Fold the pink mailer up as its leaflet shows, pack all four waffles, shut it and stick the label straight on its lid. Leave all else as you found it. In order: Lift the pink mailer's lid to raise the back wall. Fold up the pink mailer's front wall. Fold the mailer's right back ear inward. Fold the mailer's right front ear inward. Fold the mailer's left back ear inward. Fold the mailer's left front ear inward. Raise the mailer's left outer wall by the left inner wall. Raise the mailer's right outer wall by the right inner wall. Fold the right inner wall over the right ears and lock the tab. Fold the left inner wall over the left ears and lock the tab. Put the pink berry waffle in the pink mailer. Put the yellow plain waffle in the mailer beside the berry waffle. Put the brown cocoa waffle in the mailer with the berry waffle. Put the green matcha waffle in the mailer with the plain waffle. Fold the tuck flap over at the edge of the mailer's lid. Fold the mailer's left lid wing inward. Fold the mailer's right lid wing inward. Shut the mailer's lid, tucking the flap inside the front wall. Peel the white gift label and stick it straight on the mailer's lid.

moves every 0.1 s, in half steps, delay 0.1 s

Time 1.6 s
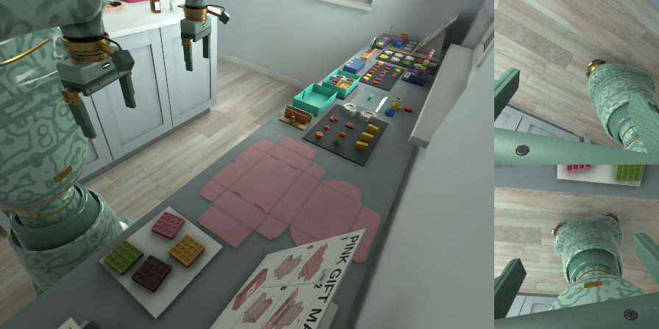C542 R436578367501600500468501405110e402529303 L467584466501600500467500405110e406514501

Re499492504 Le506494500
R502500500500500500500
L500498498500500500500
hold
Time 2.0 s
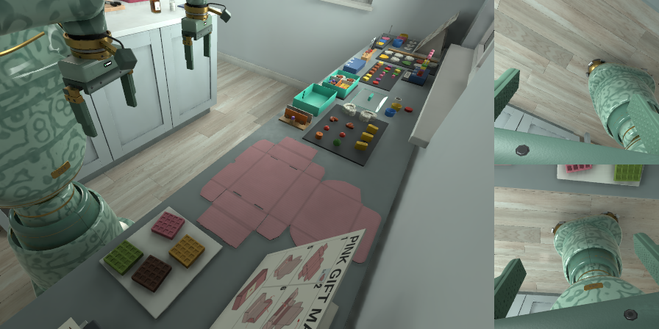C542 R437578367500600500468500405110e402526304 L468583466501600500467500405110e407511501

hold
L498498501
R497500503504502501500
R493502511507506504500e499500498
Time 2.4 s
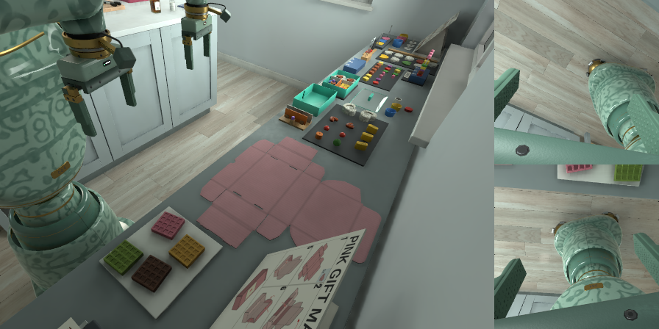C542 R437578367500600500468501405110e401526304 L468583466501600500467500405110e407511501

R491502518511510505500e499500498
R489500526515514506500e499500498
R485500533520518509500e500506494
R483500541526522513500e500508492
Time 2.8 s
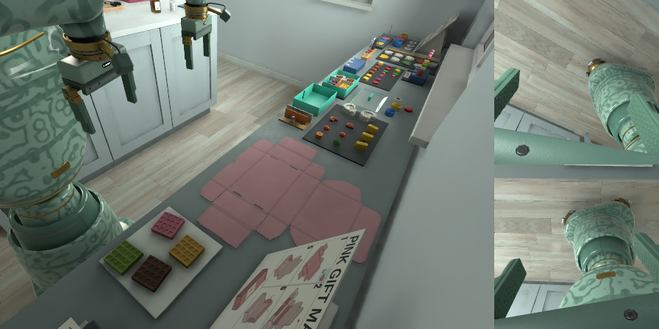C542 R435578372497599510460508409110e401526303 L468583466501600500467500405110e407511501

R481496549531526516500e501510490
R479490557534532521500e497504489
R478484562537538526500e499510487
R479474565539546533500e499510487
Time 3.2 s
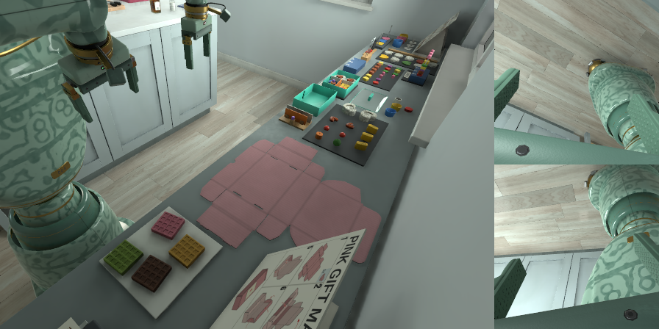C542 R431577383488593534439520423110e401527302 L468583466501600500467500405110e407511501

R483464568543550540500e498514483
R488452571546556547500e498512485
R497442569547562557500e498512485
R510432565547566566500e498512485
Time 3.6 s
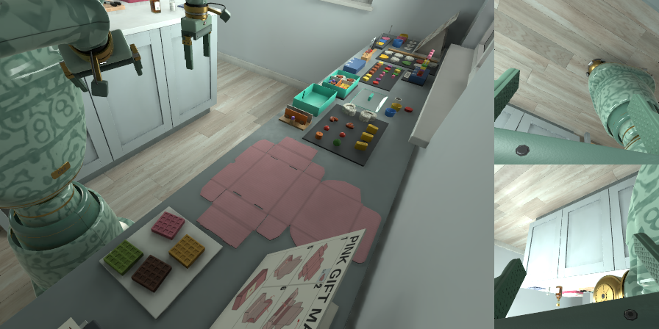C542 R427569397481573566410514459110e401530299 L468583466501600500467500405110e407511501

R525424558549570574500e498516483
R541422543549572583500e499520481
R561422528549574593500e500520484
R578428510549574599500e498518483
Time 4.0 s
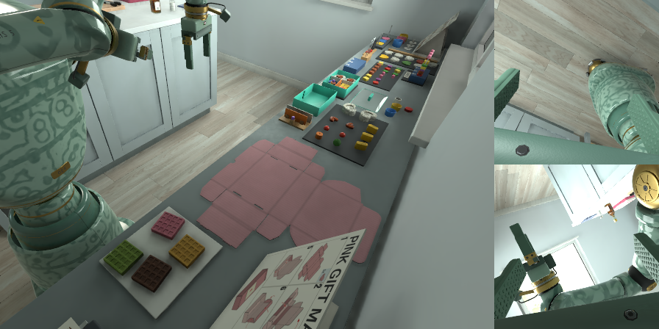C542 R434553408493536593407464507110e401532296 L468583466501600500467500405110e407511501

R593442491551574606500e497520481
R606464471554574611500e497522481
R613488452553574615500e496518483
R613514436553574617500
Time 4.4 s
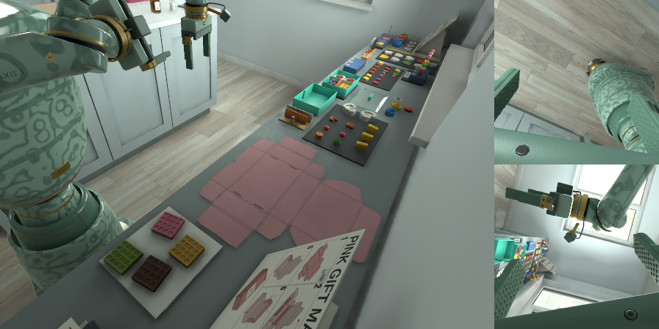C542 R455544405529509595471406517110e400535293 L468583466501600500467500405110e407511501

R600540422553574617500
R589570411553576617500e494520482 Le500502500
R570592402550576612500
R543608404546576604500
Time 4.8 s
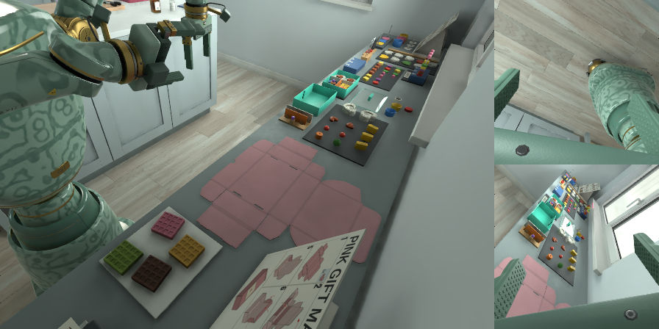C542 R475554388567519572551418474110e399539289 L468583466501600500467500405110e407511501

R516618403540576601500
R493622407536574596500e494506490
R470620414529572590500e495512488
R450616419522570584500e496512491
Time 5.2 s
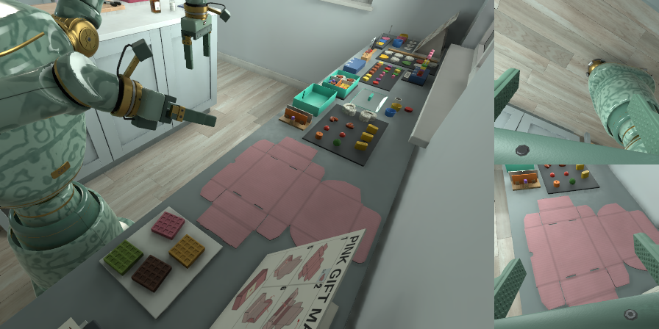C542 R477580369572555542561478424110e398542286 L468583466501600500467500405110e407511501

R432604427515568578500e496506493
R421590437510562573500e496506493
R419574444506556566500e498512493
R416562450502552558500e496508493
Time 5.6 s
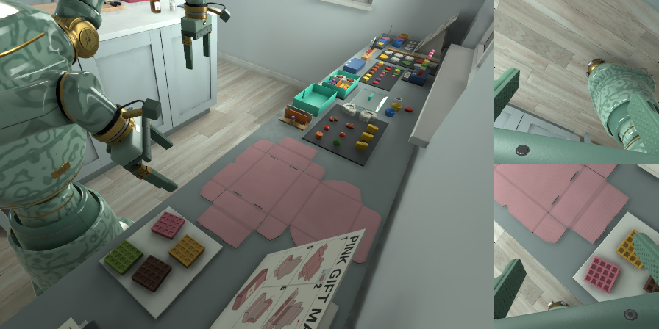C542 R463600353548586520520511403110e396545284 L468583466501600500467500405110e407511501

R418548456497544551500e499506498
R424538464494538546500e499508496
R433528471494532540500e502506500
R442520475494526532500e499504498
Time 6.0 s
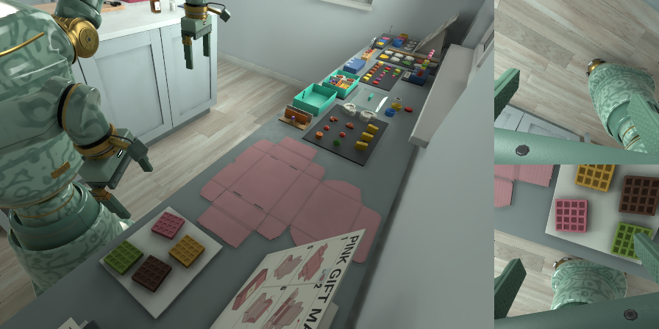C542 R446610345519598507484510402110e395547282 L468583466501600500467500405110e407511501

R450514479494520525500e499504498
R461510484495516521500e499502498
R472504489496512516500e501500502
R483502494496506509500e502504500
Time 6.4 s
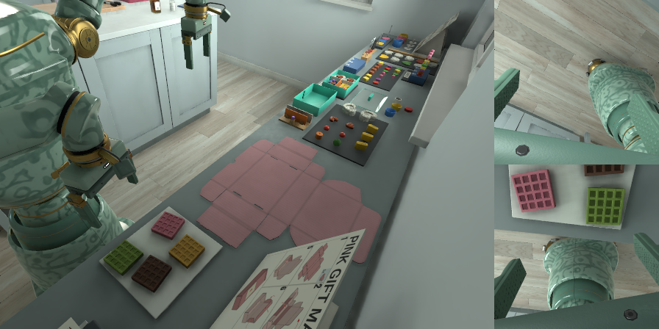C542 R437613340502600501469502405110e395548281 L468583466501600500467500405110e407511501

Re502502500
R500498500500500500500
R500498500
hold
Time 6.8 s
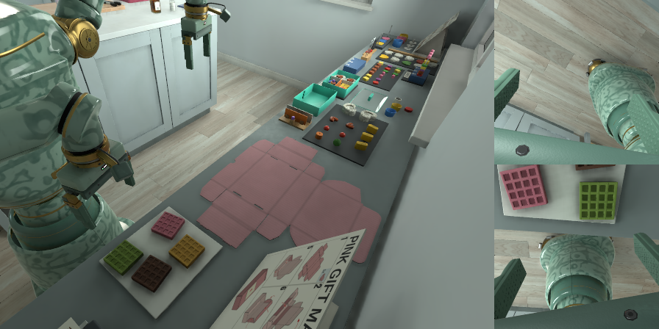C542 R435613340500600500467500405110e395548281 L468583466501600500467500405110e407511501

hold
hold
hold
L499500504500498500500
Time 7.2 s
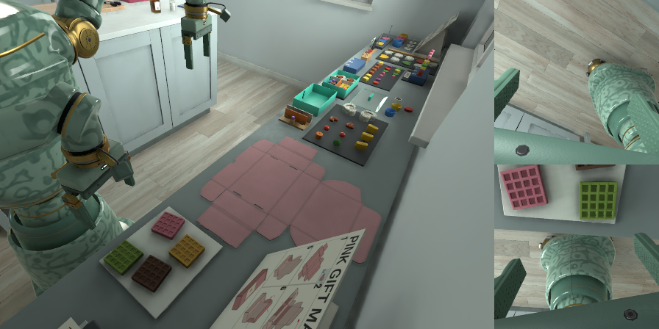C542 R435613340500600500467500405110e395548281 L468583466501600500467500405110e407511501

L497502512496494499500
L497504522492488500500e489520528
L495510530490484499500e484532539
L494518532485482500500e482542545
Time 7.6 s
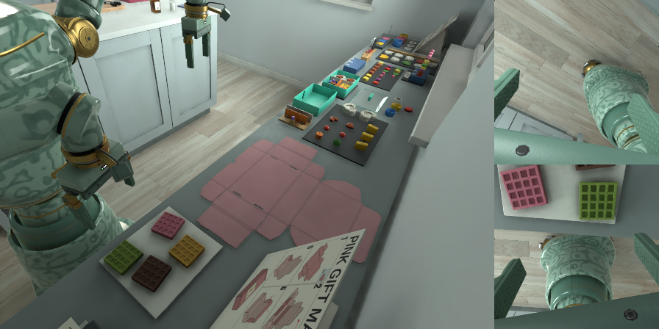C542 R435613340500600500468500405110e395548281 L467584469501600496473496404110e405513504

L492526531483478502500e478554552
L493534529481476503500e480566555
L490544522478478505500e486578554
L492554506476480506500e493592552
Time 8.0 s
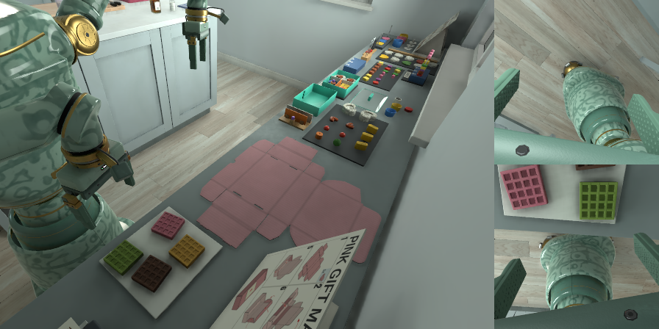C542 R435613340500600500468500405110e395548281 L466590475501598482489483402110e401524515

L493562486473482510500e505602545
L497568464474488512500e518608534
L500566444476494513500e534610519
L502564420478500515500e553608503
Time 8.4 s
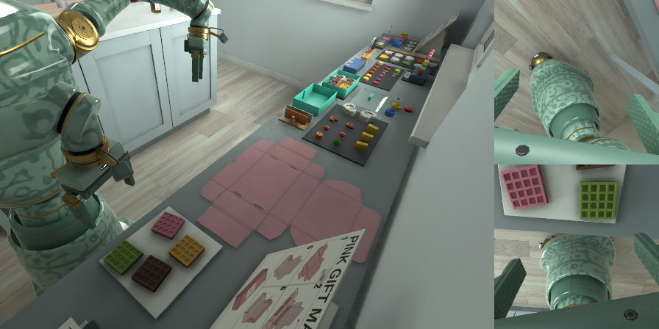C542 R435613340500600500468500405110e395548281 L465604471497593464502464407110e402546524

Re500500502 L501554399482508514500e567600486
L500546385489514512500e581590473
L499532374494518509500e590568455
L496520371499522506500e598546438
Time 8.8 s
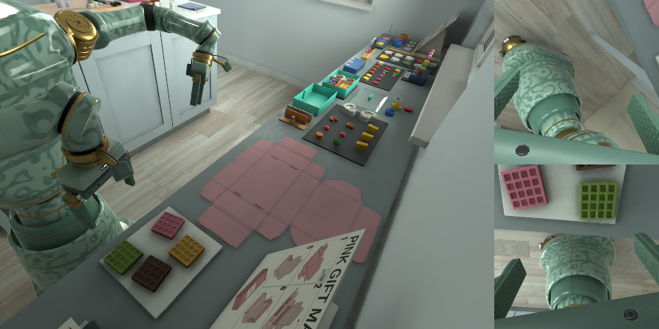C542 R435613340500600500467500405110e395548281 L466616448485587454500453412110e416567522

L491508374506524501500e596528430
L486500383513522497500e592504422
L484494393518520494500e588480413
L483490405521518489500e578468411
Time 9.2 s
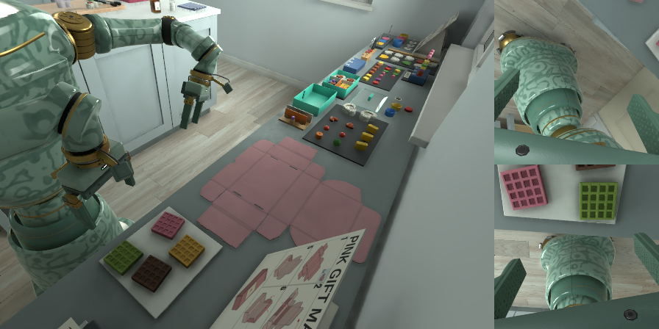C542 R435613340500600500467500405110e395548281 L464617422477590463485459410110e437574507

L483488419524516486500e566458411
L486488434525512484500e552448416
L491488452523508481500e538444425
L497490464523506481500e527444433
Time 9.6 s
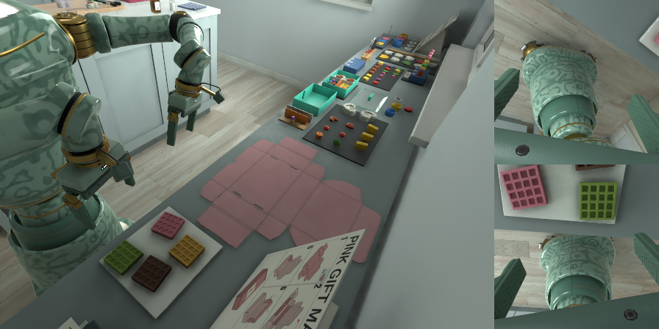C542 R435613340500600500467500405110e395548281 L461615406484597483472479406110e451565488

L499490473521504483500e519450441
L501490482517504484500e511460455
L501492490512502486500e505470470
L501494494506502491500e502476476
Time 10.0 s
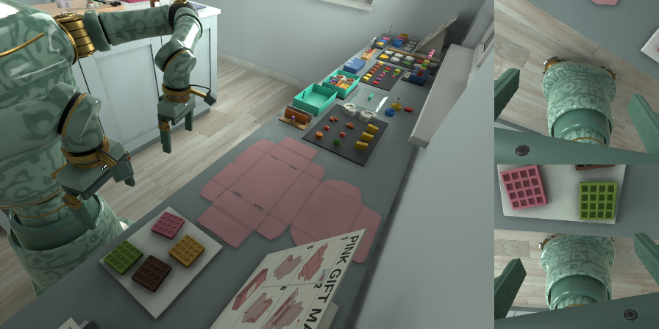C542 R435613340500600500467500405110e395548281 L461613400497600497468497405110e456554475

L501496496503500495500
hold
L498500501500500500500
hold
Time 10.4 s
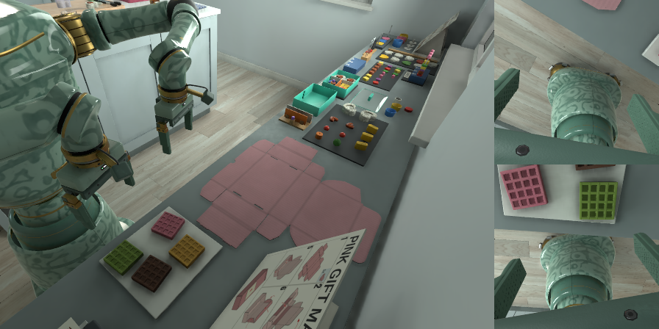C542 R435613340500600500468500405110e395548281 L461613400500600500468500405110e456551472

L500498500
B500501500
B502504498
B505509496
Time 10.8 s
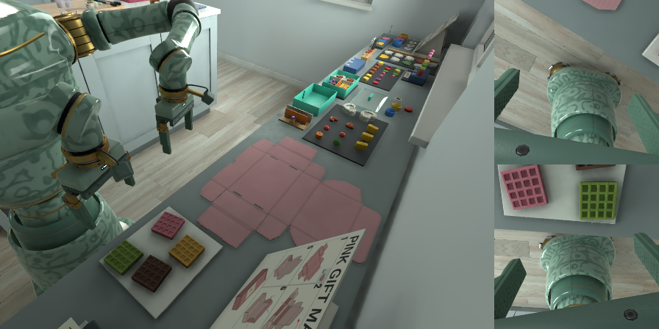C542 R435613340500600500467500405110e395548281 L461613400500600500467500405110e456551472

B507515494
R501500502 B510521492
B512525489
L500500502 B514530487
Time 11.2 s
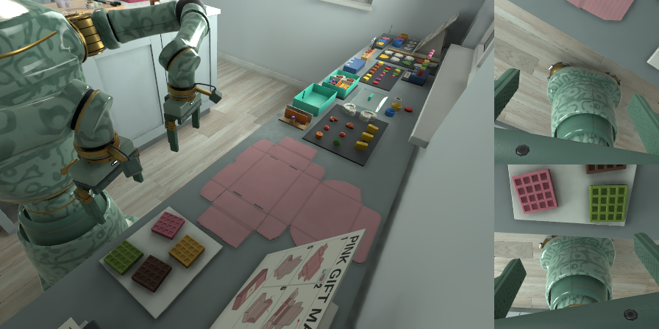C542 R440613344500600500466500406110e397548285 L467613403500600500465500406110e462551474

B516534486
B518538485
B521541483
B522544481
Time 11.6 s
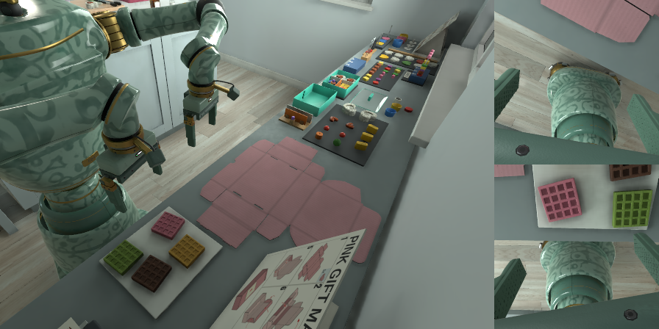C542 R447613350500600500462500407110e404548294 L477613408500600500462500407110e476551481

B523546480
B524549480
B524550480
B525551479
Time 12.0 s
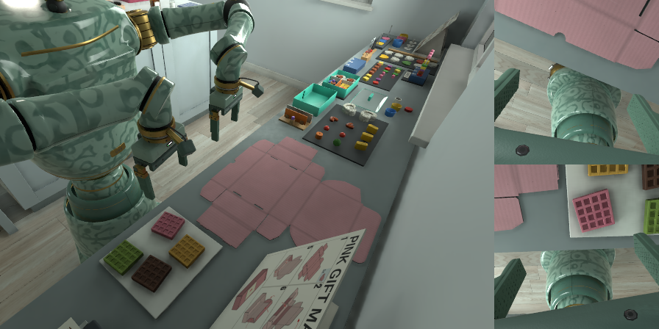C542 R462613360500600500456500410110e413548305 L495613417500600500456500410110e496551488

B525551478
B525550479
B524549480
B524549480
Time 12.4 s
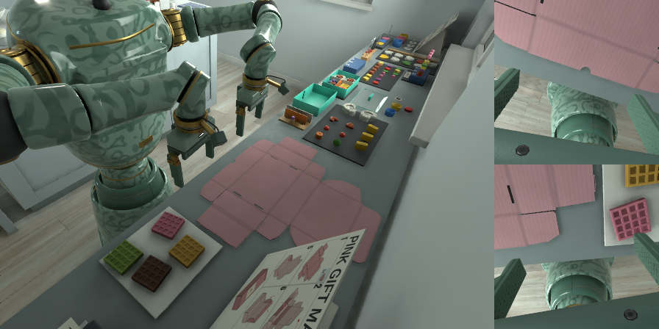C542 R477613370500600500450500413110e424548318 L513613424500600500450500413110e519551495

B523546480
B521543482
B519540484
B518537485
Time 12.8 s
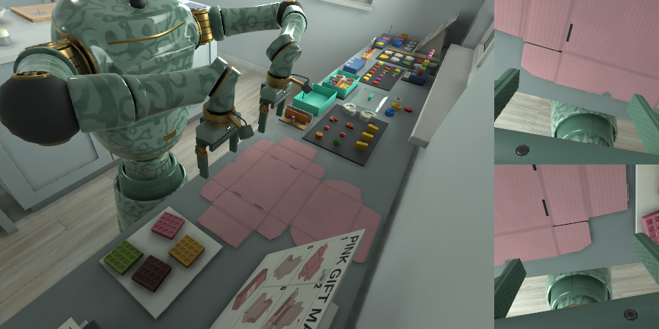C542 R490613377500600500446500416110e435548329 L530613429500600500446500416110e540551500

B516533486
B514529488
B511524490
B509519492
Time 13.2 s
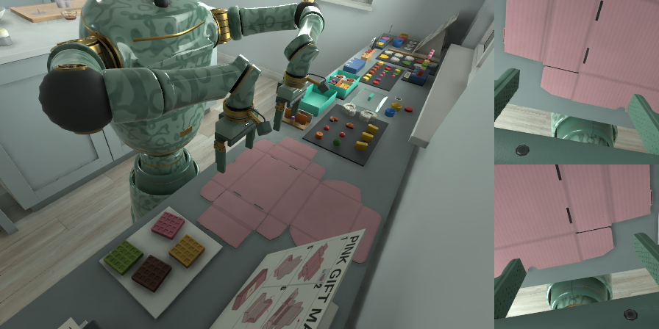C542 R500613382500600500442500418110e444548336 L542613432500600500442500418110e555551503

B507513494
B504508497
hold
hold
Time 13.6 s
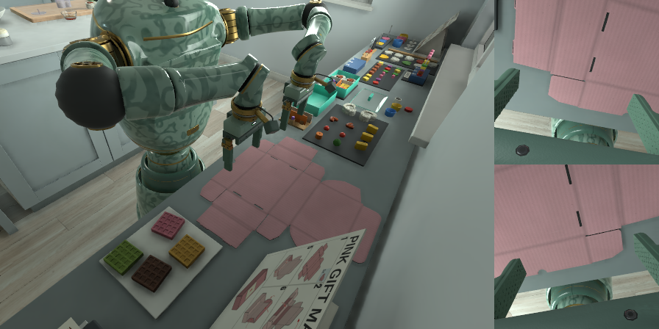C542 R504613384500600500441500419110e447548339 L546613433500600500441500419110e562551503

hold
hold
hold
hold
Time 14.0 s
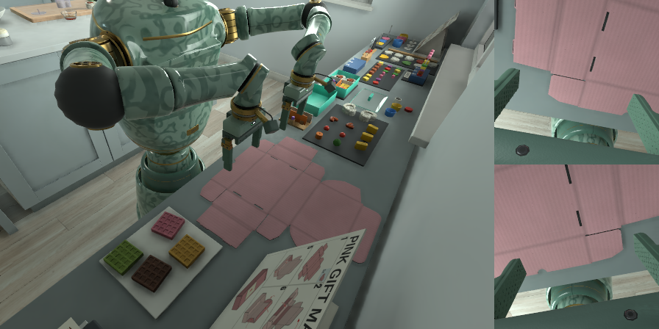C542 R503613384500600500441500419110e447548339 L546613433500600500441500419110e562551504

hold
E497500
E480499
E449499
